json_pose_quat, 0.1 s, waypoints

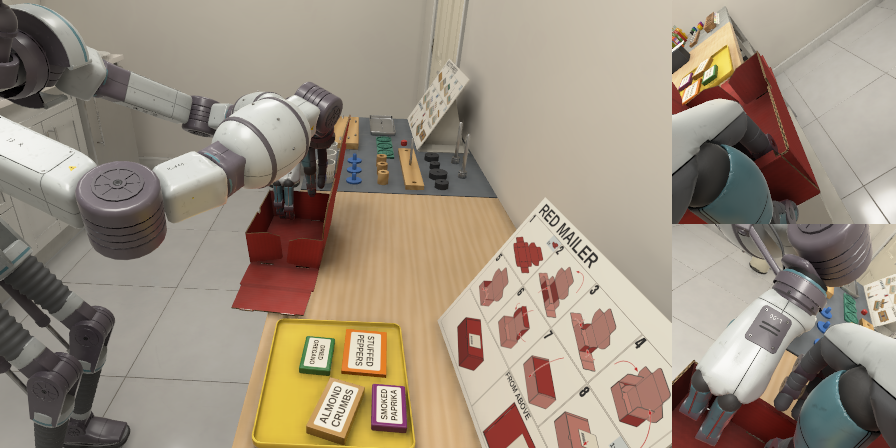R 757 95 977, 0 -1 -100, 5 100 -1, 30, tips 22 33 153, 29 83 155, 5 84 154. L 683 130 886, 1 -1 -100, 2 100 -1, 5, tips 21 -47 151, 30 -72 153, 6 -74 153. Base. Camera 847 -1011 1460, -3 88 -47, 100 4 3
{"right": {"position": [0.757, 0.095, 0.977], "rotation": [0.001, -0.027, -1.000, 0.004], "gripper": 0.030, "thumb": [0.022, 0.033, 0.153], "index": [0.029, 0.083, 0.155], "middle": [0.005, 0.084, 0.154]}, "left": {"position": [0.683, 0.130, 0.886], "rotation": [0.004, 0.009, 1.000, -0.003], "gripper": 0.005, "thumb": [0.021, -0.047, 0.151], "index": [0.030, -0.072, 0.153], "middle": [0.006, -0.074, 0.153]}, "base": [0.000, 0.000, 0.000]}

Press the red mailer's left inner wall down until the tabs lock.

{"right": {"position": [0.758, 0.098, 0.959], "rotation": [0.002, -0.028, -1.000, 0.003], "middle": [0.006, 0.084, 0.154]}, "left": {"position": [0.683, 0.131, 0.886], "rotation": [0.008, 0.012, 1.000, -0.005], "gripper": 0.000, "thumb": [0.021, -0.055, 0.148], "index": [0.030, -0.067, 0.151], "middle": [0.006, -0.070, 0.152]}}
